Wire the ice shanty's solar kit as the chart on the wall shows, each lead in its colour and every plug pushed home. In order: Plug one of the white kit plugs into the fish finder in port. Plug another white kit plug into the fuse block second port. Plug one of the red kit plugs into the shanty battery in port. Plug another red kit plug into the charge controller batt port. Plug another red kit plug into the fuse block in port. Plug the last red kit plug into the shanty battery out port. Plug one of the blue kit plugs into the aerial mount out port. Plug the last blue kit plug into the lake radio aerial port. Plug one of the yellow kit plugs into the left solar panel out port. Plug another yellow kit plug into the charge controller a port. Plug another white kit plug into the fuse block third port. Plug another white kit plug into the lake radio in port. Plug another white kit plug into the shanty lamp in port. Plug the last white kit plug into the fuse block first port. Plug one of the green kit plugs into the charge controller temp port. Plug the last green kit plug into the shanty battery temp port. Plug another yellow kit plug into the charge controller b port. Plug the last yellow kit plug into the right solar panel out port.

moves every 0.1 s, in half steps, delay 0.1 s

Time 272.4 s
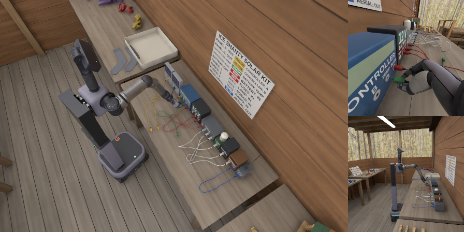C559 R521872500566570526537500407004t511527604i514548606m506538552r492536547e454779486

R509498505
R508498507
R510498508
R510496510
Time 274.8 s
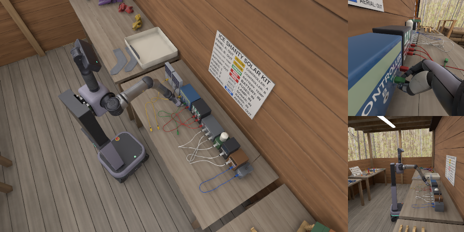C559 R525872502566570526537500407006t509526604i513551605m506538552r492536547e455782485

Rt502495500i500505500m500499504r500499504
Rt503497501m500498506
R497498501t503498501m500497505r500499504
Rm500500505r500499504
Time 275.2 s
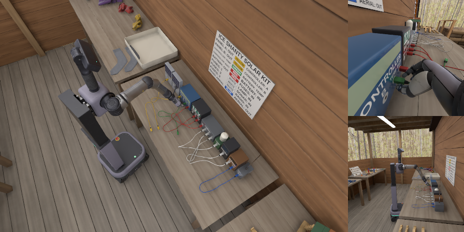C559 R525872502566570526537500407012t511522604i513556605m506536557r492535551e455781485

Rm500500504r500499504
Rm500501503
R495494497t501498500i500502500r500499502
R482472490498502499500m500500501
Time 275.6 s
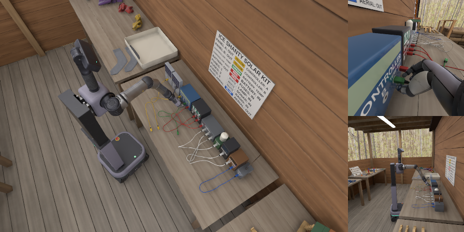C559 R525872502566570526537500407012t512522604i513557605m506536561r492534554e455781485

R469450478498508499500r500500501
R456442451500532500500
R446450423499560502500
R446470402499584502500
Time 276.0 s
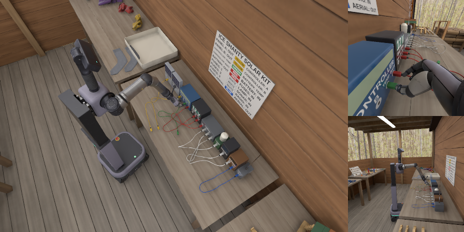C559 R520865497568570520528500404015t513520604i513558605m506536562r492534556e454775485

R450488395499598502500
R455496395499606502500
R459500396501610503500
R462502395501610503500e543538455
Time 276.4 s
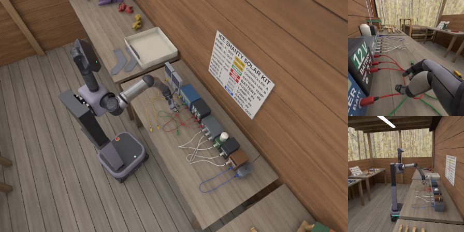C559 R513863480569571484477500403015t513520604i513558605m506536562r492534556e458772481

R463508393501610503500
R463518389501606503500
R467528389501600503500
R481540396500578500500
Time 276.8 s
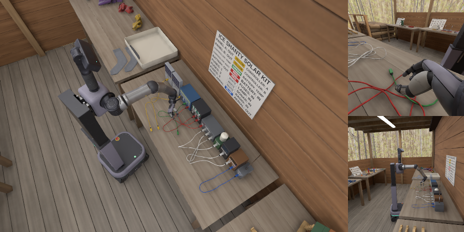C559 R507865462547572448426500433015t513520604i513558605m506536562r492534556e465778473

R497546414500552500500
R501536444500528500500
hold
hold
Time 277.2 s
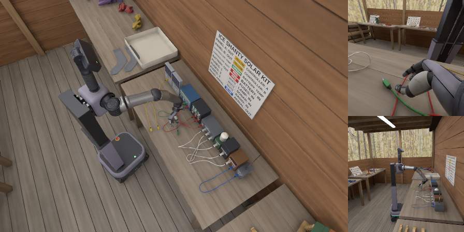C559 R505871448529572437409500458015t513520604i513558605m506536562r492534556e470788463

hold
hold
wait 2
R508510486
R517522473
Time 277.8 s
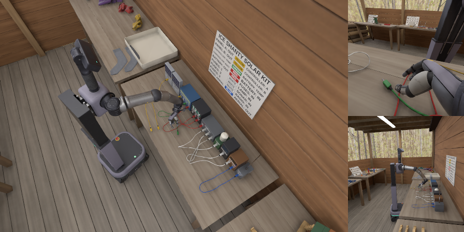C559 R505872448529572437409500458015t513520604i513558605m506536562r492534556e470788463

R527534460
R528540458
R522542464
R514538474t500503500i500496500
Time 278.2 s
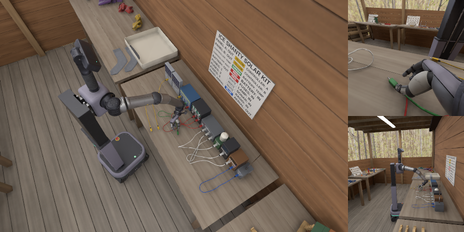C559 R509876442529572437409500458015t513520604i513558605m506536562r492534556e470795460

R507526483t500504500i500495500
Rt500504500i500495500
Rt500504501i500494500
Rt500503500i500494500
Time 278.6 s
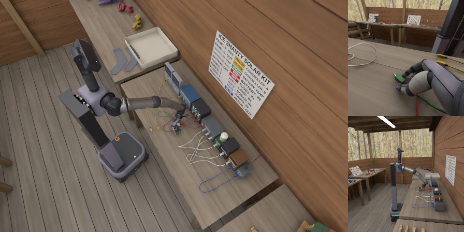C559 R511882439529572437409500458009t513524604i513554606m506536562r492534556e469803459

Rt499504500i500494500
Rt499502500i500497500
Rt500511497i502489496r500500499
Rt502521492i504479490m500500498r500500497
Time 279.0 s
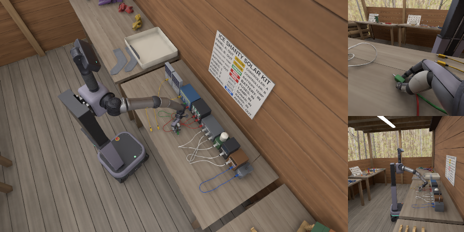C559 R511881439529572437409500458006t513525605i513550606m506536562r492534556e469803459

R498500499500502500500t503529487i506473485m500500497
R498494499i505475486
R497472501500500500500i505475486m500500497r500500498
R500446504500494500500t502524490i505477489r500500498
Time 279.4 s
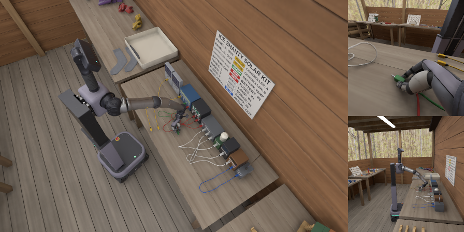C559 R511882439529572437409500459002t514527604i513548605m506536559r492534553e469803458

R502424517500470500500t501516495i503484494m500500497r500500498
R505416532500440500500t501512496i502488495r500500498
R510426549500418500500i502487495m500500497r500500498e487372550
R515444561500406500500r500500498
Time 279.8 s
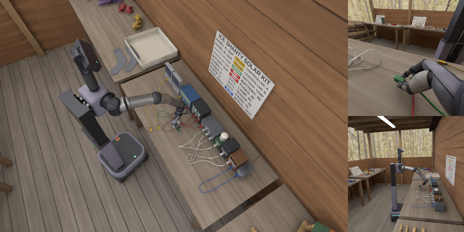C559 R513871442540572444419500442003t513527604i514549606m506536556r492534550e470782462

R517464564498402499500m500500498r500501498
R519478565498402499500
R522490564500402500500
R522498564500400500500t502514496i502486495m500501499r500501499
